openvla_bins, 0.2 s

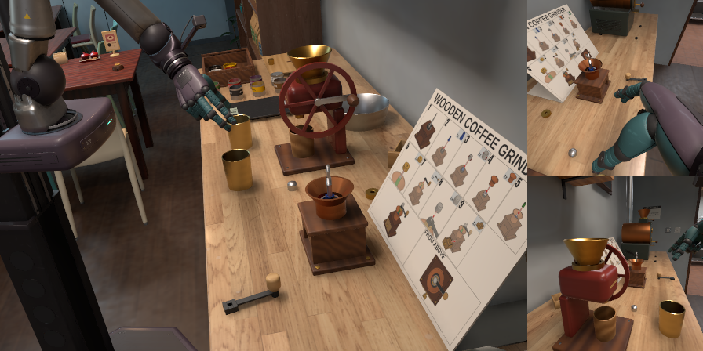R -79 -137 1165, 68 62 39, 10 46 -88, 96, tips 15 -12 123, 24 106 124, 6 107 125, -10 40 66, -22 39 60. Base. Camera 1555, -12 -88 -47

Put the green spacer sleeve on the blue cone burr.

127 127 129 128 128 128 255 128 128 128 128 128 128 128 128 128 128 128 128 128 128 128 130 122 129
